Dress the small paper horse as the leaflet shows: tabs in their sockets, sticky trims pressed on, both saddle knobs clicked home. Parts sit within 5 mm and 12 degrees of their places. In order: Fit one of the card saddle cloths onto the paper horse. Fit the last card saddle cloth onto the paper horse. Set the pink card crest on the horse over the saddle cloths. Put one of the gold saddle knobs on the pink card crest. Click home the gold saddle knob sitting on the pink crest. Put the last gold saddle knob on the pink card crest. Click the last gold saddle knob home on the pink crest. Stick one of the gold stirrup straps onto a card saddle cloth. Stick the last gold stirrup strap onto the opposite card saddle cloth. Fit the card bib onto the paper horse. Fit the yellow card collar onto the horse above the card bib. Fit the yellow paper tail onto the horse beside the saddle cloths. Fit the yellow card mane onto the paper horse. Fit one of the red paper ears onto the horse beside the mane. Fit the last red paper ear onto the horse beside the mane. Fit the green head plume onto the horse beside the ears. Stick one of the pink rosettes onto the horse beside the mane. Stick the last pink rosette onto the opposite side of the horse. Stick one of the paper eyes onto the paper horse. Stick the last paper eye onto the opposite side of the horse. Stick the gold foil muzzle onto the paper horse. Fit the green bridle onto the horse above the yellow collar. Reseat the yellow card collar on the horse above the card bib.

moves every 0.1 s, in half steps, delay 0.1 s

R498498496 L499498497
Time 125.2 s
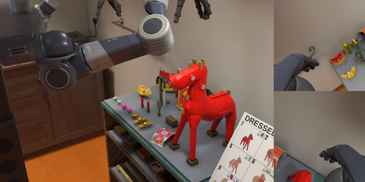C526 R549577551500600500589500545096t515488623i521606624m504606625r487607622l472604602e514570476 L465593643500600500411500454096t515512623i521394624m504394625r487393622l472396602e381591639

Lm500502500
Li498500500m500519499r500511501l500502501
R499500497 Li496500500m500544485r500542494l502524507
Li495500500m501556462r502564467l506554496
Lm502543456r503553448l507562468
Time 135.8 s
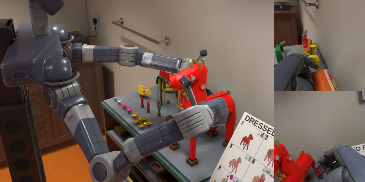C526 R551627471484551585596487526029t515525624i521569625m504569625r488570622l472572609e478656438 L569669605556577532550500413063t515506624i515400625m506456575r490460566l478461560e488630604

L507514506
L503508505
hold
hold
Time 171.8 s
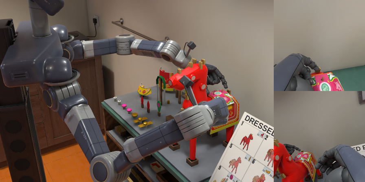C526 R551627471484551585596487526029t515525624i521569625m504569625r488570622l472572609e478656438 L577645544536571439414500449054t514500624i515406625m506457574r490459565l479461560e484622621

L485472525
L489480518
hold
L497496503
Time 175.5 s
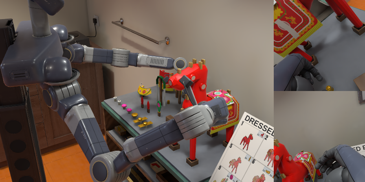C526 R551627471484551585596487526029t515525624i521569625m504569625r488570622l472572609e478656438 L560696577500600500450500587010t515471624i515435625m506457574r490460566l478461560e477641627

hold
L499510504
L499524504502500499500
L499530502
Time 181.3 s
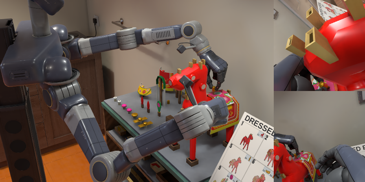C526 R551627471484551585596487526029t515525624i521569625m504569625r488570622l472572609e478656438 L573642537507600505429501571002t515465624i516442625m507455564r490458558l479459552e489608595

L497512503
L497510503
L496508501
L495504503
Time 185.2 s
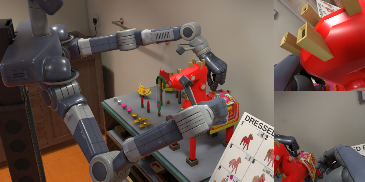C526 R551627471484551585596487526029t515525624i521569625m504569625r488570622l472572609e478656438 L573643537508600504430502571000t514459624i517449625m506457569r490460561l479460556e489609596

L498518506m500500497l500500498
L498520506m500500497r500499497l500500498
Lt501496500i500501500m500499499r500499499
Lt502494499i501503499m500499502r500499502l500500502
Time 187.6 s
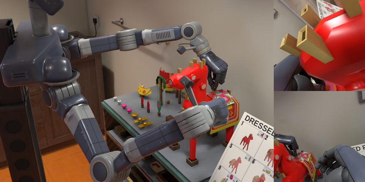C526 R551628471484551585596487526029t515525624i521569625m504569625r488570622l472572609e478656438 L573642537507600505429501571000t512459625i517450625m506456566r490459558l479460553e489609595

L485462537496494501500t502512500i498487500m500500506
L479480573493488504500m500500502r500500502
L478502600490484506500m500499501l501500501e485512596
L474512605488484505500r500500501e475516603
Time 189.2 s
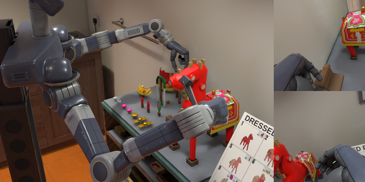C526 R551627471484551585596487526029t515525624i521569625m504569625r488570622l472572609e478656438 L548653613502597475404509528011t515471624i515435625m506456574r490460566l479461560e453627656

L456542589486478504500e436534521
L457550585486478504500e435540515
L459562578484478504500
L463574564484478506500
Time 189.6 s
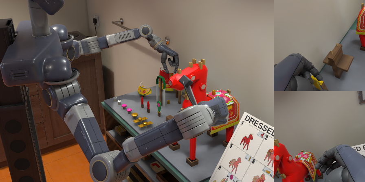C526 R551627471484551585596487526029t515525624i521569625m504569625r488570622l472572609e478656438 L539663632505594465401509511011t515471624i515435625m506456574r490460566l479461560e437636661

L471586542483478508500
L487596511483480510500e483550485
L499594487485486508500e499540483
L509582476490492507500
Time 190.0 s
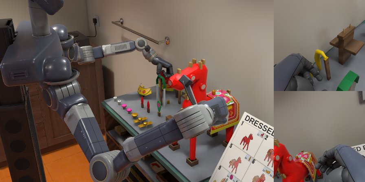C526 R551627472484551584596487526029t515525624i521569625m504569625r488570622l472572609e478656438 L535683638506588453400503494011t515471624i515435625m506456574r490460566l479461560e428648659

L508562477495496505500
L504542487
L500524494500498500500
L499510498
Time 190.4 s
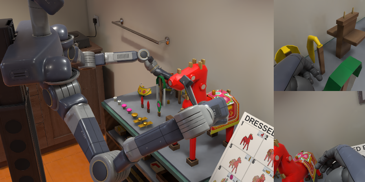C526 R551627471484551584596487526029t515525624i521569625m504569625r488570622l472572609e478656438 L536695634504587450400500492011t515471624i515435625m506456574r490460566l479461560e430654656

hold
hold
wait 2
L501498498
hold
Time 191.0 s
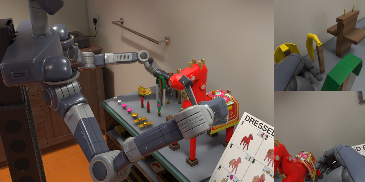C526 R551627471484551585596487526029t515525624i521569625m504569625r488570622l472572609e478656438 L536696634505587450400500491011t515471624i515435625m506456574r490460566l479461560e430655655

hold
hold
L499512498
L499524496
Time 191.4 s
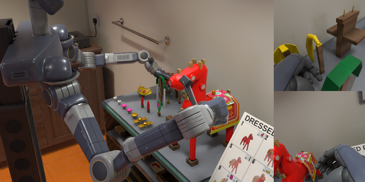C526 R551627471484551585596487526029t515525624i521569625m504569625r488570622l472572609e478656438 L537696634505587450400500491011t515471624i515435625m506456574r490460566l479461560e430655655

L500530494
L500528494500502500500
L497524495
L497518495e502502499
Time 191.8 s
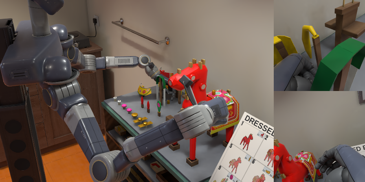C526 R551627471484551585596487526029t515525624i521569625m504569625r488570622l472572609e478656438 L537703632504587450400500492011t515471624i515435625m506456574r490460566l479461560e431658653

L499508498e504498501
hold
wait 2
Lt500495500i501505500
hold
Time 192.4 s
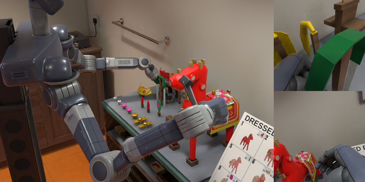C526 R551627471484551585596487526029t515525624i521569625m504569625r488570622l472572609e478656438 L537705632504587450400500492011t515471624i515435625m506456574r490460566l479461560e431658653

hold
Lt499496500i500505500
Lt499496500i500505500
Lt500499500i500502500
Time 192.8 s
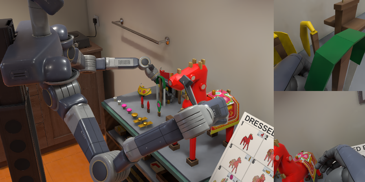C526 R551627471484551585596487526029t515525624i521569625m504569625r488570622l472572609e478656438 L537705632504587450400500492004t515466624i516440626m506456574r490460566l479461560e431658653

Lt501496498i501504498m500500499r500500499l500500499
Lt501493497i501507497m500500497r500500497l500500497
L498492501i501506498
L497476503t501492498i501507498m500500497r500500497
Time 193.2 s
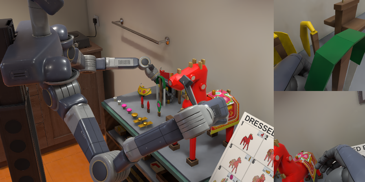C526 R551627471484551585596487526029t515525624i521569625m504569625r488570622l472572609e478656438 L537705632504587450400500492002t515466624i516442625m506456573r490460565l479461559e431658653

L498458506m500500497r500500497l501499498
L497446510m500500497l501499498
L493432517m500500497r500500497l501499498e495466519
L487420523501498496500m500500497r500500497l500500498e490462522
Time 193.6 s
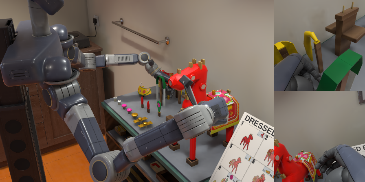C526 R551627471484551585596487526029t515525624i521569625m504569625r488570622l472572609e478656438 L537697633504587450400500492002t515465624i516441625m506456570r490460561l479460556e431655655

L489410524504498495500e490460522
L497402518504500495500m500500497r500499498l500499498e501456519
L511400499503500497500e517452515
L525408470501502498500e535450510
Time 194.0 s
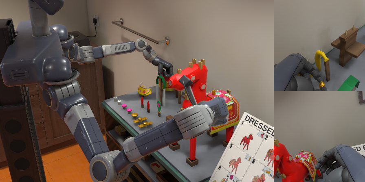C526 R551627472484551585596487526029t515525624i521569625m504569625r488570622l472572609e478656438 L536678638507588452401503491002t515465624i516441625m507456567r490459558l479460553e429646660

L536422446
L544436432500504500500
L548450420500504500500
L547460416500504500500e566464481
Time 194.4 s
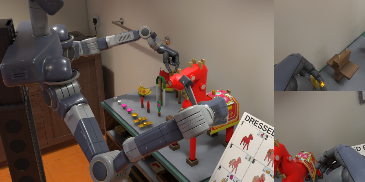C526 R551627471484551585596487526029t515525624i521569625m504569625r488570622l472572609e478656438 L543660628507588453400504493002t515465624i516441625m507456565r490459558l479459552e438636660

L545464413499504502500e567464475
L546468411e569464470
L546472411499502502500
L545474409498504501500
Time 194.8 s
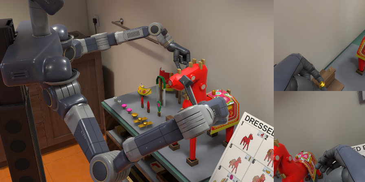C526 R551627471484551584596487526029t515525624i521569625m504569625r488570622l472572609e478656438 L554652609504588452400502495002t515465624i516441625m507456565r490459558l479459552e453628655

L545474409
L545474409500502500500e565468446
L543476408500502500500e563466441
L541476408498502499500
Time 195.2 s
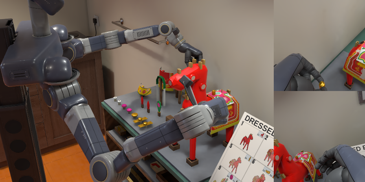C526 R551627471484551584596487526029t515525624i521569625m504569625r488570622l472572609e478657438 L564647588502587452400501498002t515465624i516441625m507456565r490459558l479459552e467622645

L539478407498502501500
L539478407
L537478407500502500500e547474416
L535478406
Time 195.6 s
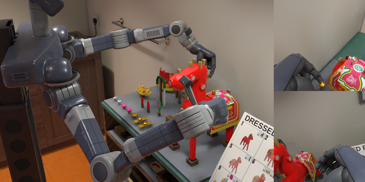C526 R551627471484551585596487526029t515525624i521569625m504569625r488570622l472572609e479657438 L574642568500587451400499499002t515465624i516441625m507456565r490459558l479459552e480618629

L529482413
L524488422
L518496445499498498500
L508512471
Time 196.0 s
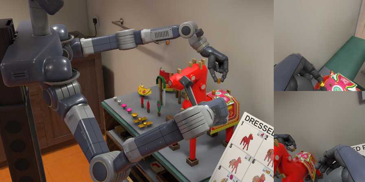C526 R551628471484551585596487526029t515525624i521569625m504569625r488570622l472572609e478656438 L581638548499587451400499500002t515465624i516441625m507456565r490459558l479459552e487613610

L502518492
L498508499
hold
hold
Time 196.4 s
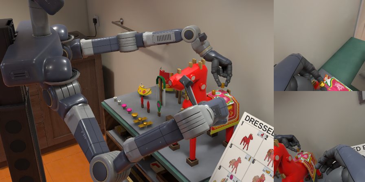C526 R551627471484551585596487526029t515525624i521569625m504569625r488570622l472572609e478656438 L583641544500587450400500500002t515465624i516441625m507456565r490459558l479459552e488614606

L496498501
hold
L495500503496500501500
L495502503489500501500
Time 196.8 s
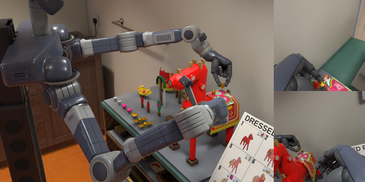C526 R551627471484551585596487526029t515525624i521569625m504569625r488570622l472572609e478656438 L583641543500587450400500500002t515465624i516441625m507456565r490459558l479459552e488614606

L495500503490500499500
hold
L495500503
L496506501
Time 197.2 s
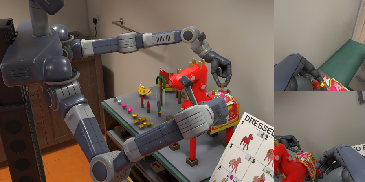C526 R551627471484551585596487526029t515525624i521569625m504569625r488570622l472572609e478656438 L583641544500584445400500500002t515465624i516441625m507456565r490459558l479459552e488616608

L498512501
L498512501
L497510503
L495510503
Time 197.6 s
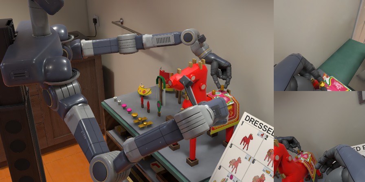C526 R551627471484551585596487526029t515525624i521569625m504569625r488570622l472572609e478656438 L583643543500584445400500500002t515465624i516441625m507456565r490459558l479459552e488618608

L496508501
hold
hold
Lt502493499m500500499r499499499
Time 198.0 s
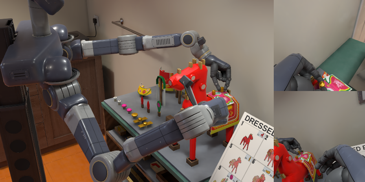C526 R551627471484551585596487526029t515525624i521569625m504569625r488570622l472572609e478656438 L583645544500584445400500500002t515465624i516441625m507456565r490459558l479459552e488619609

hold
hold
Le500492494
L495498503
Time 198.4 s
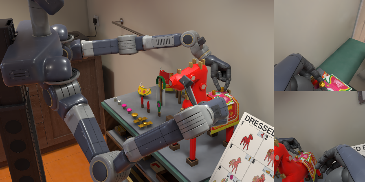C526 R551627471484551585596487526029t515525624i521569625m504569625r488570622l472572609e478656438 L583645544500584445400500500002t516465625i516441625m507456564r490458557l479459552e488619609

hold
hold
hold
Lt500496499i500504499
Lt499500500i500501500
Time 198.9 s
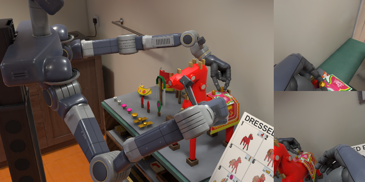C526 R551627471484551585596487526029t515525624i521569625m504569625r488570622l472572609e478656438 L582645544500584445400500500002t516465625i516441625m507456564r490458557l479459552e487618609

Lt500502500i500499500
Lt500503500i500497500
Lt501504500i500496500
hold
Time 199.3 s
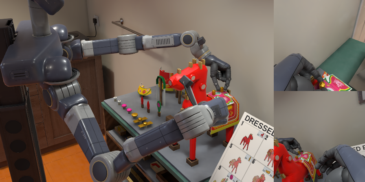C526 R551627471484551585596487526029t515525624i521569625m504569625r488570622l472572609e478656438 L582645544500584445400500500005t515467625i516440626m507456564r490458557l479459552e487618609

Lt500502500i500499500m500501503r500501502l500501502
Lm500501505r500501504l501502503
L496492501i499500500m500500504l501502503
L496484501m500500502l501502503
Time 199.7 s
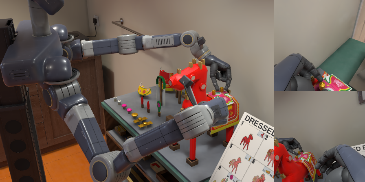C526 R551627471484551585596487526029t515525624i521569625m504569625r488570622l472572609e478656438 L582645544500584445400500500008t516470625i516437626m507457567r490459559l478460554e487618609

L498480501m500500502r500500502l500501503
L500482500r500500502l500500502
L498486499m500500502r500500502l500500502
Lm500500502r500500502
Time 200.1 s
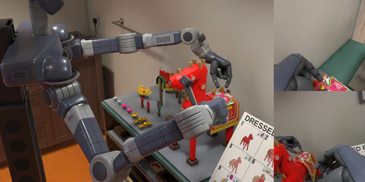C526 R551627471484551585596487526029t515525624i521569625m504569625r488570622l472572609e478656438 L583642543500584445400500500008t516470625i515437626m507457570r490459562l478461557e488617608

Lm499500502r500500502l501500502
Lm499500502r500500502
L498498501m500500502r500500502
Lm500500502
hold
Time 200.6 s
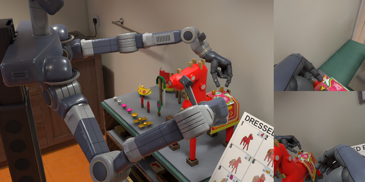C526 R551627471484551585596487526029t515525624i521569625m504569625r488570622l472572609e478656438 L583641543500584445400500500008t516470625i515437626m506457572r490459565l479461560e488616608

Lt499493500i501506500m500499501
hold
Li501507500
Lt500493500i501507500
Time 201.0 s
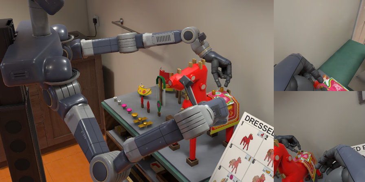C526 R551627471484551585596487526029t515525624i521569625m504569625r488570622l472572609e478656438 L583641543500584445400500500001t515464625i516442626m506456574r490459566l479461560e488616608

L496500501t500494500i500506500
L496506501t500495499i500505499
L497510503t500493498i501508498r500500499l500500499
L497508503t501489496i502512496m500500497r500500497l500500498
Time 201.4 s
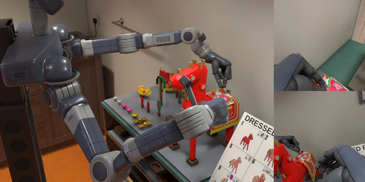C526 R551627471484551585596487526029t515525624i521569625m504569625r488570622l472572609e478656438 L583642543500584445400500500000t515460625i516448626m506456574r490459566l479461560e488617608

Ll501500497
L498508501t501483494i503516494m500500497r500500497
L498510501t501484494m500500497r500500497l501499497
L497512503t500486495i502513495m500500497
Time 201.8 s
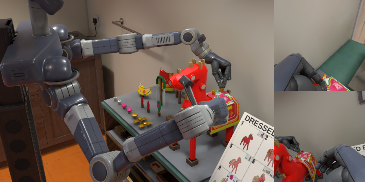C526 R551627471484551585596487526029t515525624i521569625m504569625r488570622l472572609e478656438 L583643543500584445400500500000t516459625i517449625m506456571r490459563l479461557e488617608

L497514503t500488496i502510496m500500497r500500497l500500498
Li502511496m500500497r500499498l500499498
L499516502501500502500t501483493i503516493m500500497r500499498
Lt501481492i503519492m500500497r500499498l500499498
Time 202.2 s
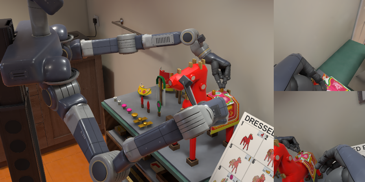C526 R551627471484551585596487526029t515525624i521569625m504569625r488570622l472572609e478656438 L582643543501583445400501500000t516458625i517448626m506456567r490459560l479460554e488618608

L497516503t500483493i503517493r500499498
L497516503t500482493i503518492m500499498r500499498l500499498
hold
L499518504r499499498
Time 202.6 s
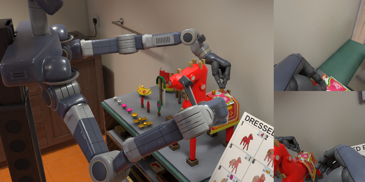C526 R551627471484551585596487526029t515525624i521569625m504569625r488570622l472572609e478656438 L582643543500583445400500500000t516458624i517449626m506455564r490458557l478459552e488618608

Li504519492m500500499
hold
hold
L499494504i503517493
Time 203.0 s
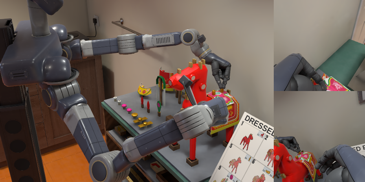C526 R551627471484551585596487526029t515525624i521569625m504569625r488570622l472572609e478656438 L583643543500583445400500500000t516458625i517449626m506455563r490457556l478459551e488618608

L497488503t500483493
L497476510t501483494
L496462515
L494470513i501516493
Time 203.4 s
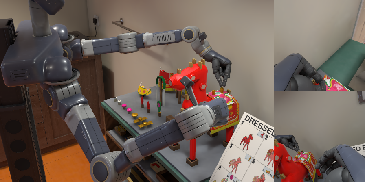C526 R551628471484551585596487526029t515525624i521569625m504569625r488570622l472572609e478656438 L583640544500584446400499500000t515458624i518449626m506455563r489457556l478459551e488616607

L495488505t501486495i501515494m500500501r500500501
Li499514494
Lt501486494i497514494
Lt502486495i501515494l500500501
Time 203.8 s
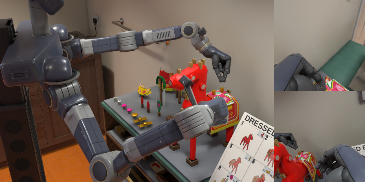C526 R551627471484551585596487526029t515525624i521569625m504569625r488570622l472572609e478656438 L583637545500584446400499500000t514457624i516448626m506455564r490457557l478459551e488614608

Lt502492497i502509497m500499498r500499498l500499499
Lt502497499i501504499m500501500r500500499l501500500
Rt500496501i499506501m500496498r500499499 Lt501497499m500501503r500501502l501501502
Rt500485502i498518502m501484487r501487493l501494499 Li501504499m500501505r500502504l501502504
Rt500472501i496529501m501474467r502474476l505478489 Lt501496498m500500505r500501504
Rt500469498i495529498m501480461r502471456l507468472 Lm500500503
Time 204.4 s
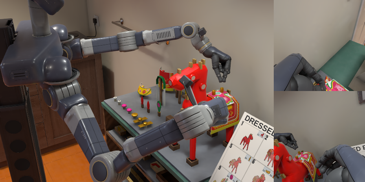C526 R551627471484551585596487526034t515520625i520576626m504564621r488567620l473571609e478656438 L583637545500584446400499500000t514459625i517448626m506456566r490458558l479459553e488614608

Rt500477497i496519496m501491468r503483457l504474458 Ll500500501
Rr502496471l503489463
Rm501498493r500501487l501498481
Rm500500494r500501494l501500494
